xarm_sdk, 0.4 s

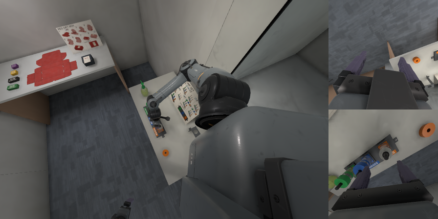R 276 -311 205, 0 0 -100, -22 98 0, 76. L 315 235 314, 0 0 -100, 0 -100 0, 94. Base. Head -80 66. Camera 170 -58 1071, 7 -40 -91, -98 -18 0
right.set_servo_cartesian([276.3, -310.9, 205.2, 179.8, 0.0, -167.5])
right.set_gripper_position(690)
left.set_servo_cartesian([314.6, 235.0, 314.4, -180.0, 0.0, 0.0])
left.set_gripper_position(850)
base.move(0.0, 0.0, 0.0)
head.move(-79.9, 66.1)

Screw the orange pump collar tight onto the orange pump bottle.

right.set_servo_cartesian([263.0, -285.1, 204.3, 179.8, 0.0, -150.4])
right.set_gripper_position(695)
head.move(-79.8, 66.1)
